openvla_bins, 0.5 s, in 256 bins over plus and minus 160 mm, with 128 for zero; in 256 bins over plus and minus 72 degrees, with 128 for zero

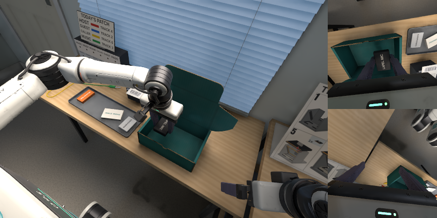R 231 216 453, -1 35 94, -100 -9 2, 128. L -2 64 646, 4 52 85, -86 -41 29, 54. Base. Camera 634, 4 -65 -76

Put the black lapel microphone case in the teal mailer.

128 128 128 128 128 128 255 126 162 168 128 128 128 103 128 128 128
